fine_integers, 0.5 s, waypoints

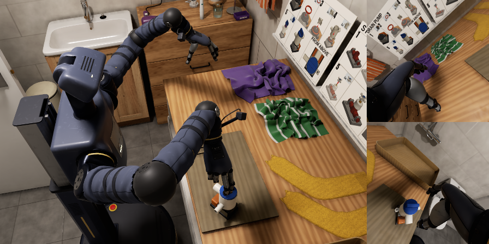R 455 -241 219, 1 -1 -100, 12 -99 1, 80, tips 15 -1 124, 23 94 125, 6 94 126, -10 41 61, -22 39 56. L 489 301 290, 0 0 -100, -100 0 0, 96, tips 15 12 123, 21 -106 124, 4 -106 125, -13 -107 122, -28 -104 102. Camera 307 -770 1050, 5 69 -72, 99 -14 -6
45484,-24139,21915,31263,1819,77,7979,1459,-85,12445,2350,9374,12544,630,9413,12557,-990,4141,6115,-2199,3946,5591,48922,30069,28959,22209,-22207,6,9600,1502,1197,12309,2111,-10567,12423,402,-10620,12530,-1255,-10690,12154,-2815,-10437,10222

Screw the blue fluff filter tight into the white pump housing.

41270,-23943,25515,29228,11280,141,8029,1473,-79,12447,2345,9396,12541,626,9437,12556,-986,4130,6526,-2172,3955,5906,49076,29947,28946,22220,-22214,-12,9600,1502,1197,12309,2111,-10565,12424,402,-10619,12530,-1255,-10690,12154,-2815,-10436,10222
